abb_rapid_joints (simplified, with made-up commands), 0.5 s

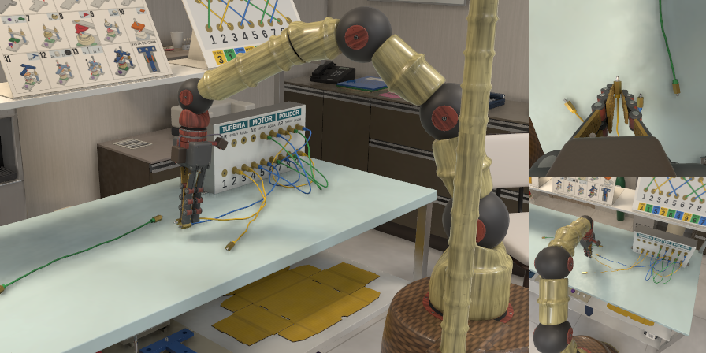R joints -17 18 23 77 7 60 -67, 644 216 879, 2 11 -99, 99 -16 0, 13. Torso joints 26. Base. Camera -499 1280 1467, 62 -73 -30, -76 -65 0
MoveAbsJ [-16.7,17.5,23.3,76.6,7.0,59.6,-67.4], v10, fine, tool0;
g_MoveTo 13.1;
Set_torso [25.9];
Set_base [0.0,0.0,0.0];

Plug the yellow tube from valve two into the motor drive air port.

MoveAbsJ [-6.0,14.3,22.0,77.7,7.1,61.4,-55.7], v300, fine, tool0;
g_MoveTo 0.3;
